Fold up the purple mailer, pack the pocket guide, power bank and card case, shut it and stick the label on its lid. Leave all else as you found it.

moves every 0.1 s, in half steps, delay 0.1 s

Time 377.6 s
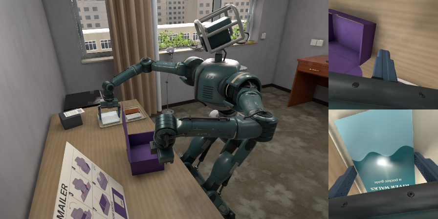C526 R398658551494600497592506538110e462582595 L490627403492591541518542411000e569585392

hold
hold
hold
hold
R506474499
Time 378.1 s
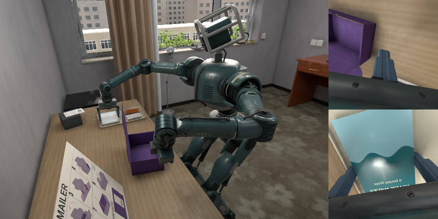C526 R398658551497600499592503538107e460583590 L490627403492591541518542411000e569585392

R514438493e506460513
R526400480
R543388469500502500500
R563406452500504500500
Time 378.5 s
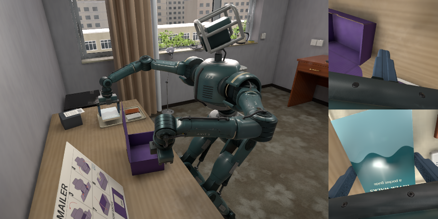C526 R401646549497600499592503538107e462576593 L490627403492591541518542411000e569585392

R582432436499506498500e513454507
R596464425501508497500e509462496
R605486420501508497500e504472487
R606498417499506498500e501480479
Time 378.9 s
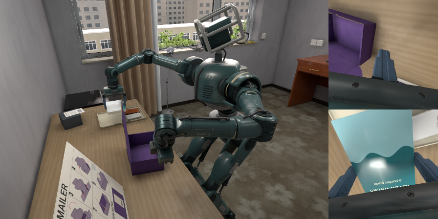C526 R417631535497600499594503534107e465566595 L490627404492591541518542411000e569585392

R606500417497506499500e499478467
R606500417499508498500e497478454
R604502417499508498500e496480444
R598502410499508498500e496482430
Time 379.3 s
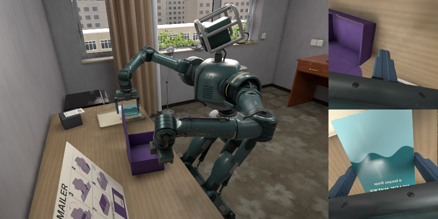C526 R440631517497600499596503528107e464561588 L490627404492591541518542411000e569585392

R591504405499508498500e499484413
R572508394499506498500e502492398
R554510385499506498500e508502386
R539510377e514512381
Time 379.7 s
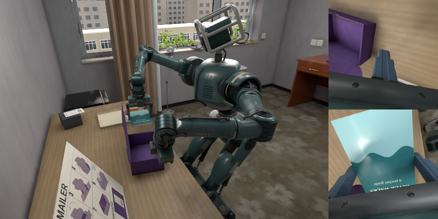C526 R459632496497600499597503523107e464558569 L490627404492591541518542411000e569585392

R528512374498502501500e522522379
R521514373e532530381
R517514382e538536389
R510510412e533532419
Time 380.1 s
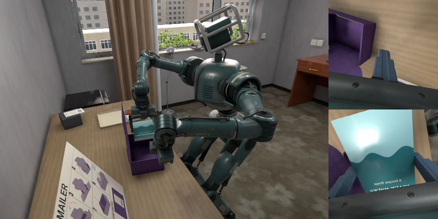C526 R466635469498600500598502520107e469563542 L490627403492591541518542411000e569585392

R499510445e524524450
R492510462
R491510464
R495506478
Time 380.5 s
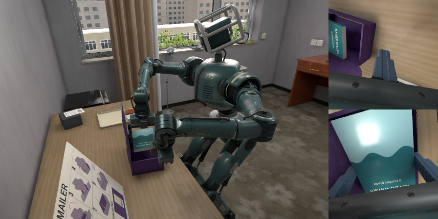C526 R467638454498600499598502520107e475569528 L490627404492591541518542411000e569585392

hold
R498498501
hold
R500502500
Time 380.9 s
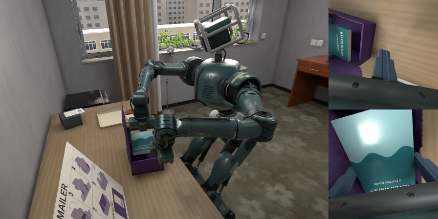C526 R466639451498600499598502521107e476571525 L490627404492591541518542411000e569585392

R504514498
R506530495
R504542496500498500500
R501548497
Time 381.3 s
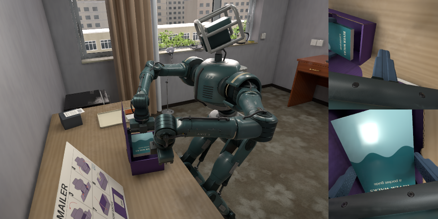C526 R467642450498600499598502521107e476573524 L490627404492591541518542411000e569585392

R498550501
R500550500e502524490
R499544498e505518488
R499534498
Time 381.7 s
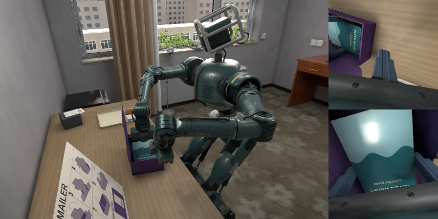C526 R467653450498600499598502521107e476579523 L490627404492591541518542411000e569585392

R498520501
R500508500500500500510
hold
hold
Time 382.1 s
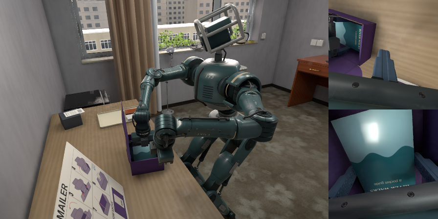C526 R467659450498600499598502521110e477582522 L490627404492591541518542411000e569585392

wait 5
R501500502
hold
hold
hold
R502476499
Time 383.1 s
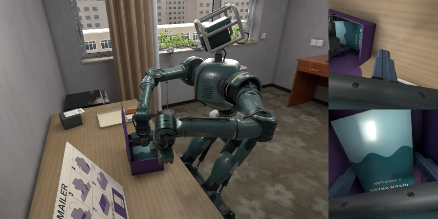C526 R467659450498600499598502521110e476582522 L490627403492591541518542411000e569585392

R503448501
R501422502
R504410507
R514412538e486430543
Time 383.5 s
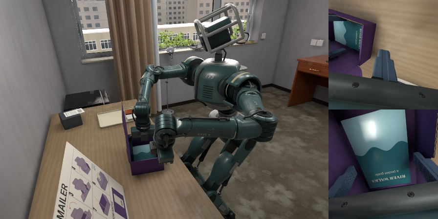C526 R467648450498600499598503521110e476576523 L490627403492591541518542411000e569585392

R519424573
R506452605
R488478623e459458615
R477494628502494499500e465470621
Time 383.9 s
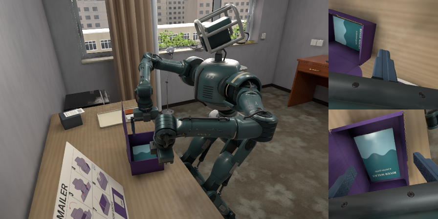C526 R470632464497600498598503521110e470562539 L490627403492591541518542411000e569585392

R472500631502490499500e471484624
R465502630502488499500e479494627
R458502626502488499500e489502624
R452504623502486499500e498510620
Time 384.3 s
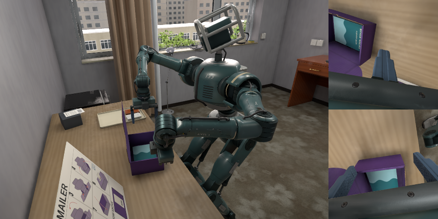C526 R464631492497600498596504527110e464557566 L490627403492591541518542411000e569585392

R447504621502486499500e506516618
R442504621502488499500e515520614
R440504620503488501500e523522607
R440510617503488501500
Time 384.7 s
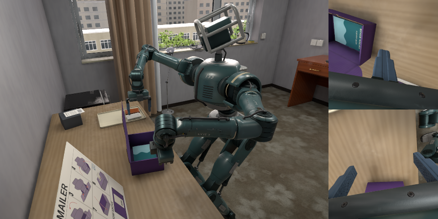C526 R453632519497600498593503537110e466560593 L490627403492591541518542411000e569585392

R440518616502488499500
R440532613502490499500
R444540607503492501500e530534563
R457536580e523530546
